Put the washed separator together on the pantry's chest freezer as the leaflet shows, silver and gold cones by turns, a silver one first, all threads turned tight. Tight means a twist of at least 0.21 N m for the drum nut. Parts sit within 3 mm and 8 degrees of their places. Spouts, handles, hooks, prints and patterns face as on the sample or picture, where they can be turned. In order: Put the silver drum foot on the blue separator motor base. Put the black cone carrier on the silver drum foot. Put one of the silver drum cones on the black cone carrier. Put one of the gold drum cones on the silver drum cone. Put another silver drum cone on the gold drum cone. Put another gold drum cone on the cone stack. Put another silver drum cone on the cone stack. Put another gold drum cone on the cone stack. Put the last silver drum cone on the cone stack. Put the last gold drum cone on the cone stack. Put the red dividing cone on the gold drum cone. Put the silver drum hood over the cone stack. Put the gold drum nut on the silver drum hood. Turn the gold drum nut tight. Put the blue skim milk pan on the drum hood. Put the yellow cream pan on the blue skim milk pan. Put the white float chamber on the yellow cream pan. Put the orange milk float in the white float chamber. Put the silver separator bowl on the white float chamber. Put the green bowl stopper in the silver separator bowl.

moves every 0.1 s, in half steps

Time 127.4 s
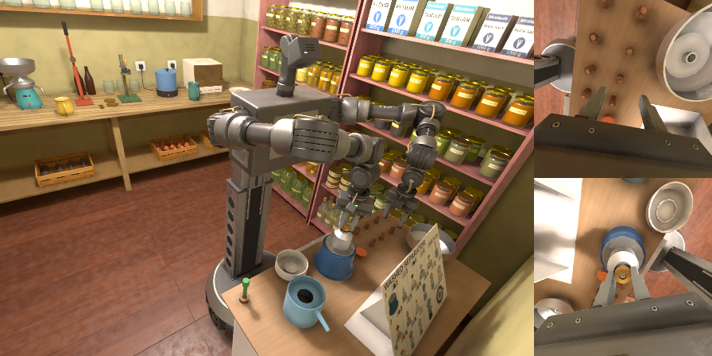C534 R588663425500600500407500536027e538572396 L650682463500600500567500426057e672588514

R499500499500614500500e500496503
R499500499500612500500
R499500499500612500500e501498501
R499500499500612500500e501496501
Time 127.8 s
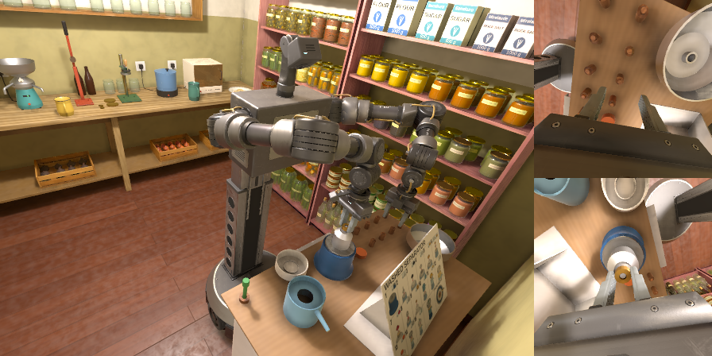C534 R588663425500600500462500592027e538572396 L650682463500600500567500426057e672588514

R499500499500612500500
R500500500500612500500e502514496
R499500499500604500500e501496504
R500500500500568500500
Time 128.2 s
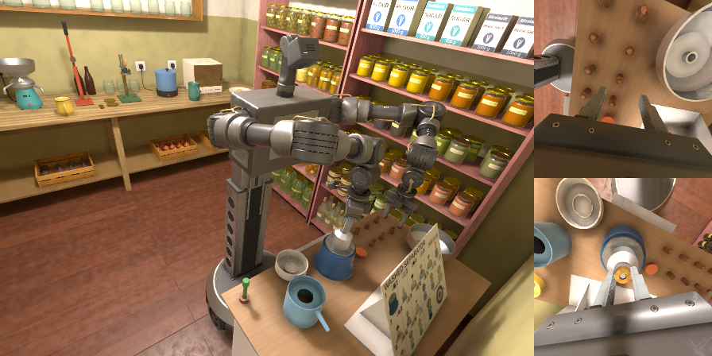C534 R588663425500600500535500594027e538572396 L650682463500600500567500426057e672588514

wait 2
R499500499500500500500
hold
R499500499500500500510
R500500500500500500506
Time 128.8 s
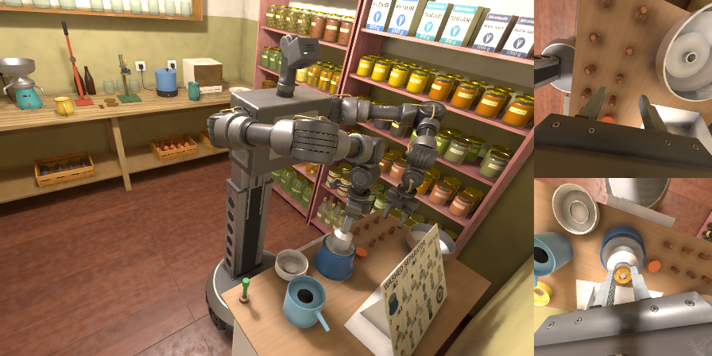C534 R588663425500600500540500592027e538572396 L650682463500600500567500426057e672588514

hold
hold
R499500501500476500500
R499500501500432500500e501484507
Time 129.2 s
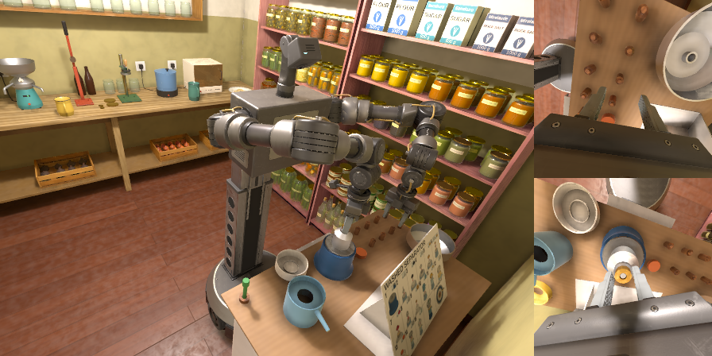C534 R588663425500600500534500594033e538572396 L650682463500600500567500426057e672588514

R499500501500398500500
R500498500500386500500
R500500500500384500500e499472514
R500500500500386500500
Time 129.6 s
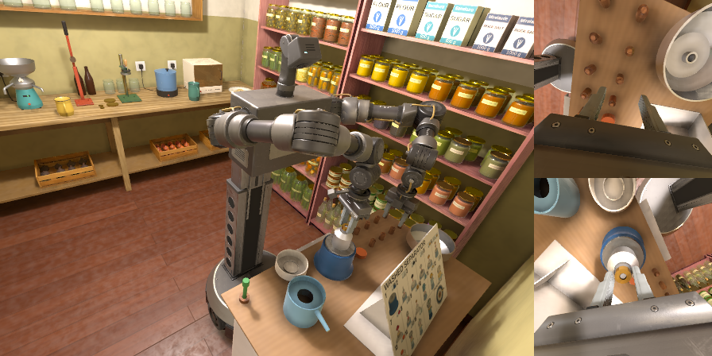C534 R588663425500600500460500592033e539567398 L650682463500600500567500426057e672588514

R500500500500384500500
R500498500500386500500
R499498499500384500500e501476516
R499500501500386500500
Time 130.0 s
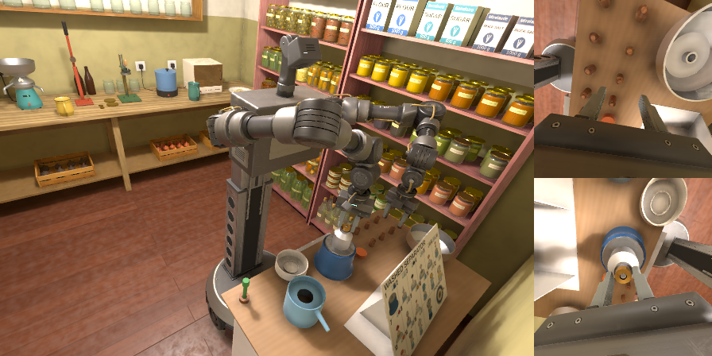C534 R588663425500600500405500533033e539563401 L650682463500600500567500426057e672588514

R499500501500386500500
R500500500500384500500e502476517
R500500500500386500500
R500498500500386500500
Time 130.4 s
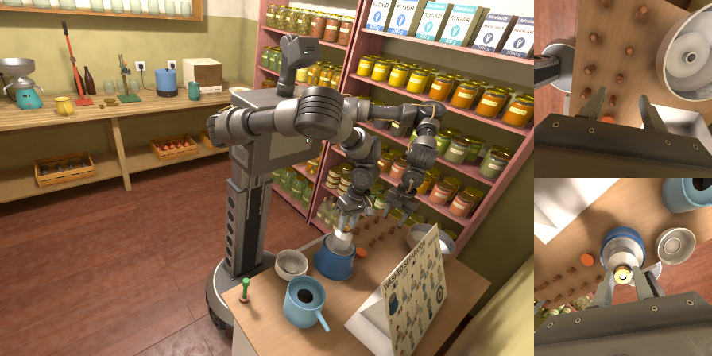C534 R588663425500600500412500453033e540558405 L650682463500600500567500426057e672588514

R500500500501386499500e502478520
R500500500501384499500
R500500500500384500500e501490510
R500498500500386500500
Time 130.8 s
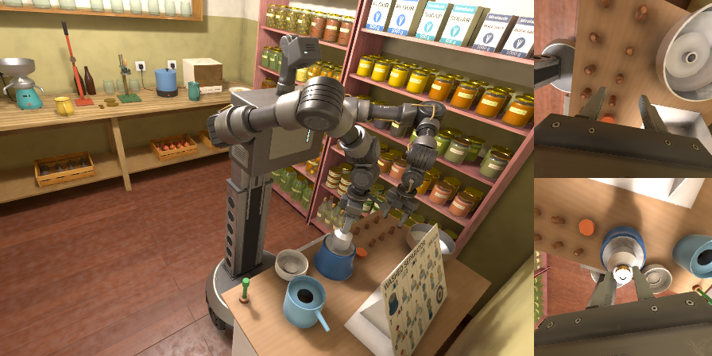C534 R588663425500600500475500403033e540555409 L650682463500600500567500426057e672588514

R500500500500386500500e499502496
R499500499500384500500
R499500501500386500500e500500500
R499500501500386500500e499502499
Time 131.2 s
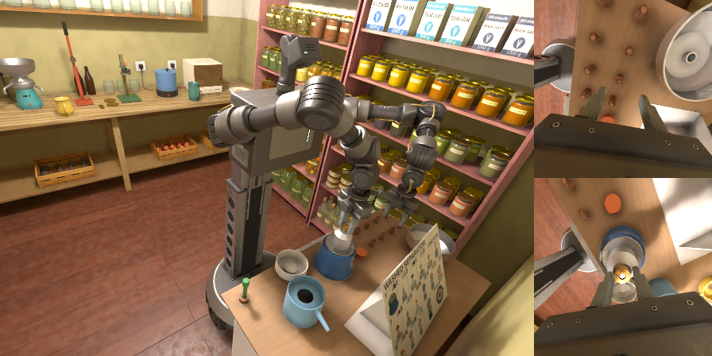C534 R588663425500600500553500415033e540554409 L650682463500600500567500426057e672588514

R499500501500384500500e499504496
R499500499500384500500e500502497
R500500500500386500500
R500500500500386500500e500500500
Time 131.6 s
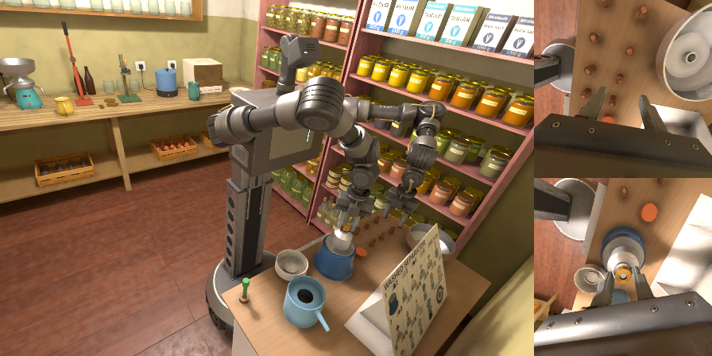C534 R588663425500600500598500482033e540554409 L650682463500600500567500426057e672588514

R500498500500386500500
R500498500500384500500
R500500500500408500500
R500500500500454500500
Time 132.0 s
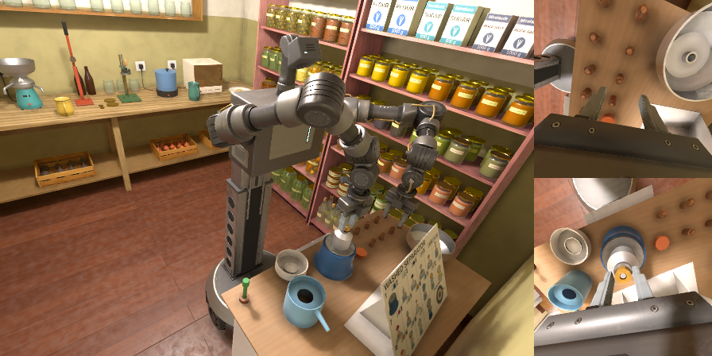C534 R588663425500600500584500555033e540553411 L650682463500600500567500426057e672588514

R500500500500486500500
hold
R500500500501500501495
hold
